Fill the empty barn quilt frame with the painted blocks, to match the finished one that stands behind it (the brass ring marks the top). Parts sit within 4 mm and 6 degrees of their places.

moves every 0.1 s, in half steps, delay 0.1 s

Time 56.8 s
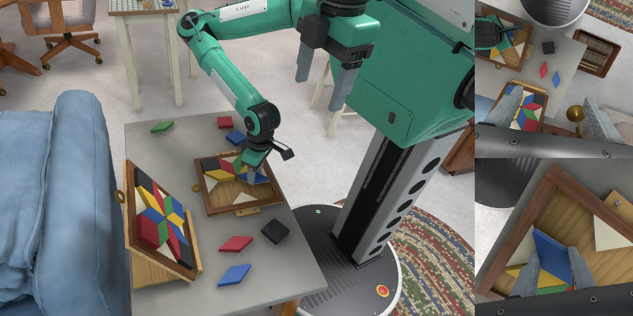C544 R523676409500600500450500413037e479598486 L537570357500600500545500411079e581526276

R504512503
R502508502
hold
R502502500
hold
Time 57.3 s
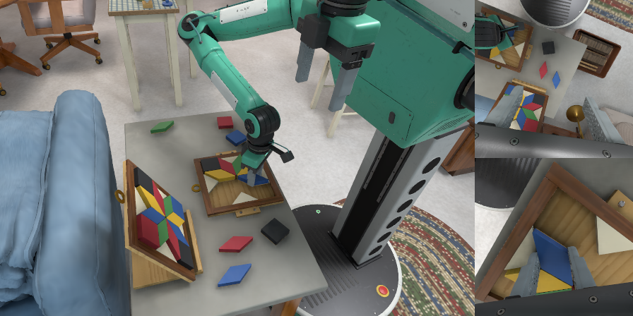C544 R523677409500600500450501413037e480599486 L537570357500600500545500411079e581526276

R502500500
R502490500
R502480500
R504478501
R504482501
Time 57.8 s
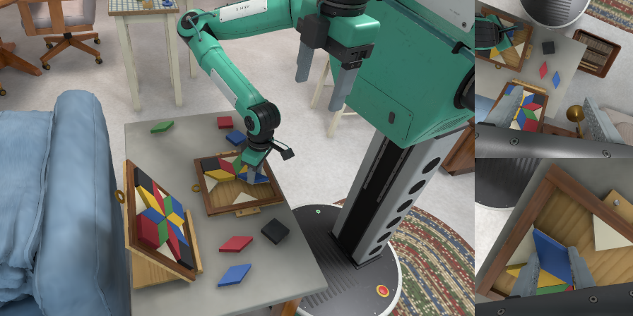C544 R523674409500600500450500413037e479597487 L537570357500600500545500411079e581526276

hold
hold
hold
R504506501
R504510501
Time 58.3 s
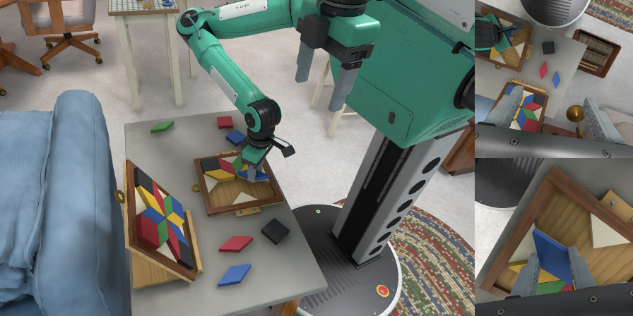C544 R523672409500600500450500413037e479597486 L537570357500600500545500411079e581526276

R502510500
R502510500
R502514502
R502516502
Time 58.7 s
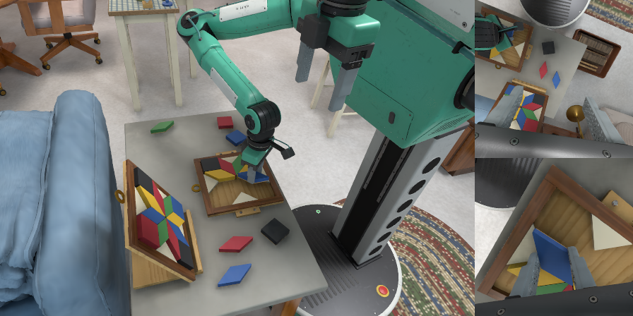C544 R523674408500600500450500413037e479598486 L537570357500600500545500411079e581526276

R504514503
R504510501
R504506501
hold
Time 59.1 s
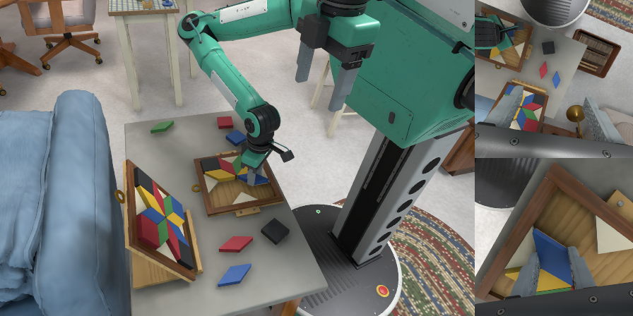C544 R523677409500600500450500413037e480599486 L537570357500600500545500411079e581526276

hold
hold
R502502500500500500510
R502502500500500500508
hold
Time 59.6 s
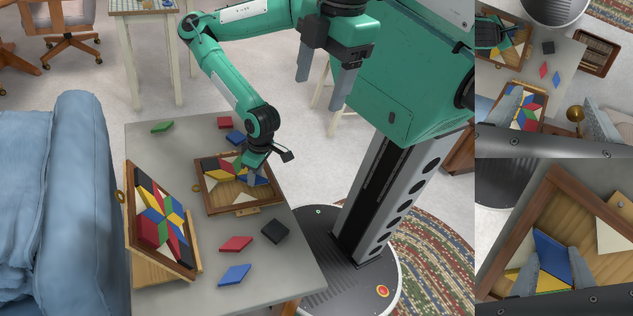C544 R523677409500600500450500413047e480599486 L537570357500600500545500411079e581526276

hold
hold
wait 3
R502484500
R501466494500498502500e489474490
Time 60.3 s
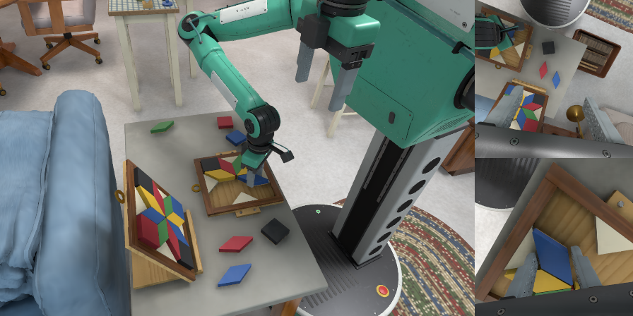C544 R523676409500600500450500413045e479598487 L537570357500600500545500411079e581526276

R495462465500492500500
R488466430500484500504
R481478404500476500500
R480492396502472500505
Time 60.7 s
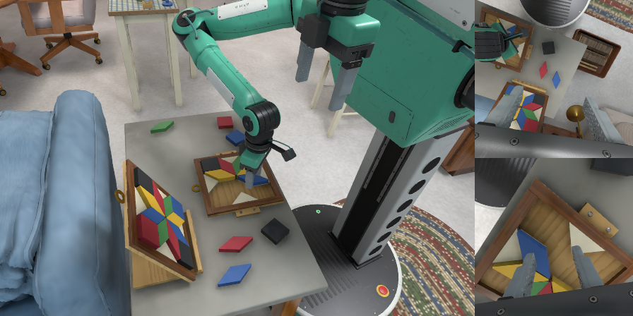C544 R520668395500600500461500408049e476593474 L537570357500600500545500411079e581526276

R481498394500468500500
R480500396500468502500
R480502398500470502500
R480502400500472500500
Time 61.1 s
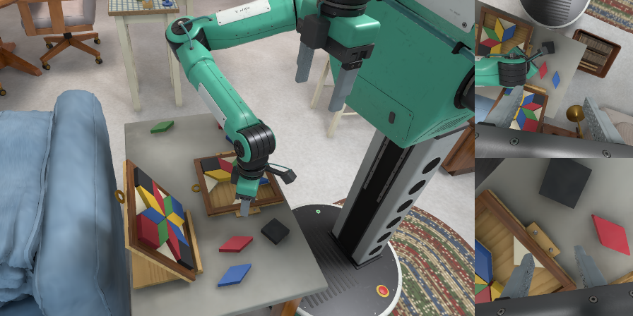C544 R515668372500600501483501401053e476592452 L537570357500600500545500411079e581526276

R482506413498476500500
R486514431498484500500
R492518458498490502500
R497518481500494502500
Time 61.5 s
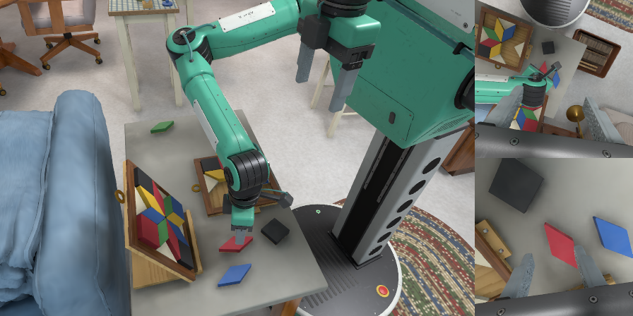C544 R512671356500600500497500400053e479592440 L537570356500600500545500411079e581526276

R501512496
R502506500
hold
hold
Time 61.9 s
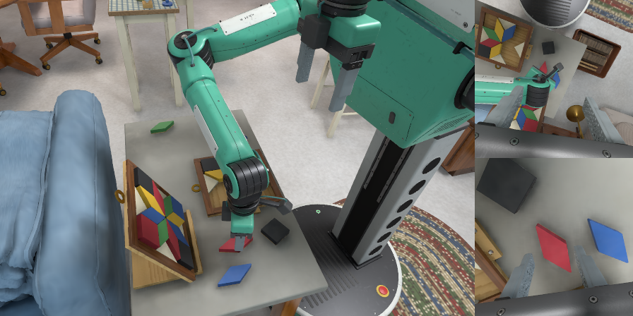C544 R511672355500600501498501400053e480593439 L537570357500600500545500411079e581526276

R502500502
hold
hold
R501498504
hold
R502500502
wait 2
R502512502500498500500
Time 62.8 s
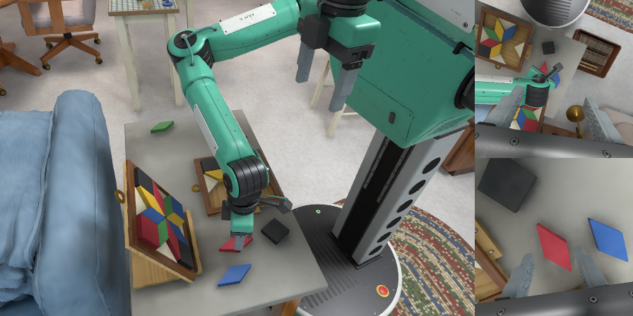C544 R511672355500600500498500400053e480593439 L537570357500600500545500411079e581526276

R502524502
R502530500498498500500
R502530500498498500500
R502522502500498500500
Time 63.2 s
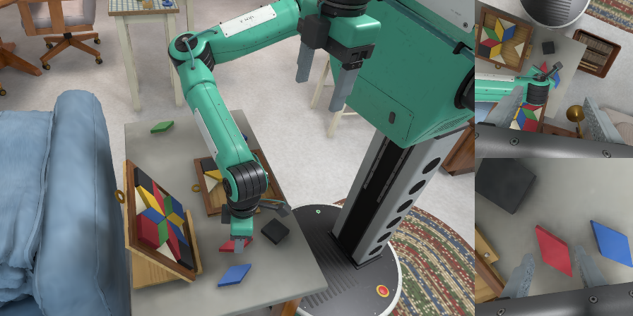C544 R511677355500600500499500400053e481596439 L537570357500600500545500411079e581526276

R502512502
R502506502
hold
hold
